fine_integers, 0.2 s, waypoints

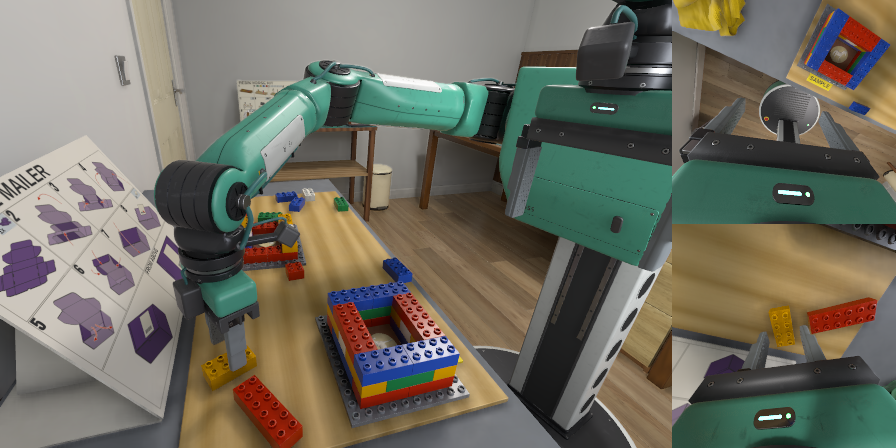R 745 -90 55, -1 0 -100, -18 98 0, 46. L 455 135 259, 0 0 -100, 0 -100 0, 110. Base. Camera 799 264 389, -47 -77 -42, -86 51 3
74470,-8953,5499,2786,-31237,61,4632,45479,13462,25899,-31410,-4,35,11000,0,0,0

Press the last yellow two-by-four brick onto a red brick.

74495,-9000,5197,2836,-31258,66,4632,45452,13430,25910,-31403,-4,35,11000,3,5,2
